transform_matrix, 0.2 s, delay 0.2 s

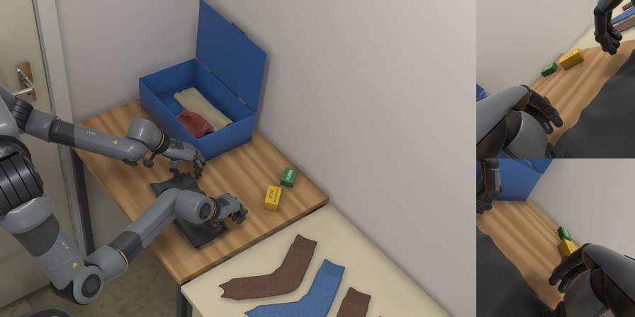R 613 -183 839, 17 3 -99, 96 21 17, 34, tips 17 21 124, 26 72 125, 6 72 124, -15 72 121. L 610 23 836, 14 -7 -99, -92 35 -16, 34, tips 17 -21 123, 26 -72 125, 6 -72 124, -15 -72 121. Base. Camera -67 -1134 2242, 42 57 -70, 84 -54 7
right matrix: -0.207 0.964 0.167 0.613 0.978 0.206 0.026 -0.183 -0.009 0.169 -0.986 0.839; gripper: 0.034; thumb: 0.017 0.021 0.124; index: 0.026 0.072 0.125; middle: 0.006 0.072 0.124; ring: -0.015 0.072 0.121
left matrix: -0.359 -0.922 0.144 0.610 -0.933 0.353 -0.068 0.023 0.012 -0.158 -0.987 0.836; gripper: 0.034; thumb: 0.017 -0.021 0.123; index: 0.026 -0.072 0.125; middle: 0.006 -0.072 0.124; ring: -0.015 -0.072 0.121
base: 0.000 0.000 0.000

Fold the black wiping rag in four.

right matrix: -0.229 0.961 0.158 0.613 0.973 0.228 0.026 -0.188 -0.011 0.159 -0.987 0.865
left matrix: -0.402 -0.908 0.118 0.606 -0.916 0.397 -0.064 0.019 0.011 -0.134 -0.991 0.863; thumb: 0.017 -0.021 0.124; middle: 0.006 -0.073 0.124
